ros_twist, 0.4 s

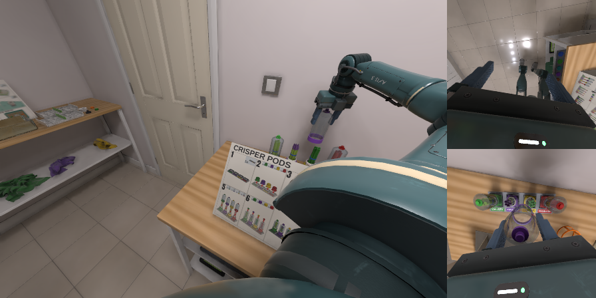R 253 -729 305, 13 -15 -98, -72 -69 1, 58. L 473 236 385, 0 0 -100, 0 -100 0, 110. Base. Head -41 36. Camera 95 -58 569, 61 -53 -58, -66 -75 0

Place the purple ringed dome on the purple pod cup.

right_twist: {linear: {x: 0.098, y: 0.011, z: -0.011}, angular: {x: 0.01, y: 0.01, z: 1.35}}
right_gripper: {position: 0.053}
left_twist: {linear: {x: 0.000, y: 0.000, z: 0.000}, angular: {x: 0.00, y: 0.00, z: 0.00}}
left_gripper: {position: 0.110}
cmd_vel: {linear: {x: 0.000, y: 0.000}, angular: {z: 0.000}}
head: {pan: 0.00, tilt: 0.00}
